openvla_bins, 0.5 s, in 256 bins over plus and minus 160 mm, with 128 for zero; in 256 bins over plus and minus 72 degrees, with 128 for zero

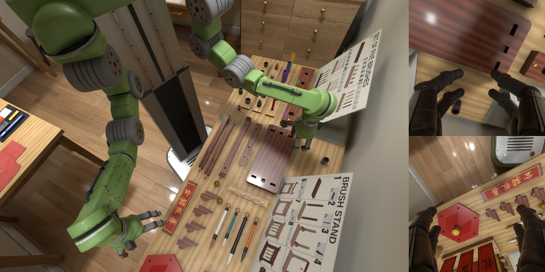R -201 315 656, 15 47 87, 78 -59 19, 126, tips 18 -74 147, 18 74 147, -18 74 147, -18 -74 147. L 386 16 838, 15 46 87, 15 -89 44, 43, tips 18 29 147, 18 -30 147, -18 -29 146, -18 29 146. Base. Camera 866, -15 -47 -87

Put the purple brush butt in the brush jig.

128 128 128 128 128 128 255 128 128 128 128 128 128 128 128 128 128 128 128 165 148 107 122 112 98 86 128 128 128 128 128 128 128 128 128 128 128 128 128 128 128
